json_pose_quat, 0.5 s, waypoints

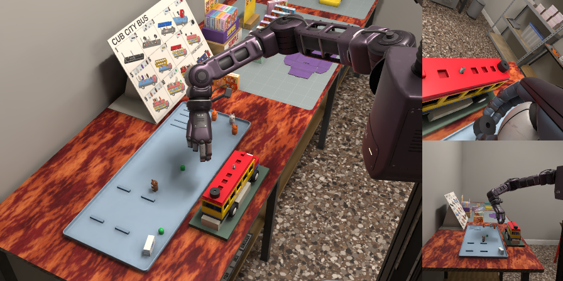R 477 -168 118, 1 0 -100, -15 99 -1, 19, tips 13 22 104, 20 55 105, 6 54 105, -8 34 48, -18 34 43. Base. Camera 370 767 987, 7 -75 -66, -100 -10 0
{"arm": {"position": [0.477, -0.168, 0.118], "rotation": [0.004, -0.074, 0.997, -0.002], "gripper": 0.019, "thumb": [0.013, 0.022, 0.104], "index": [0.020, 0.055, 0.105], "middle": [0.006, 0.054, 0.105], "ring": [-0.008, 0.034, 0.048], "little": [-0.018, 0.034, 0.043]}, "base": [0.000, 0.000, 0.000]}

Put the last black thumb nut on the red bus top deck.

{"arm": {"position": [0.407, -0.135, 0.146], "rotation": [0.000, -0.408, 0.913, 0.000], "gripper": 0.005, "thumb": [0.014, 0.034, 0.101], "index": [0.019, 0.048, 0.103], "middle": [0.005, 0.048, 0.103]}}
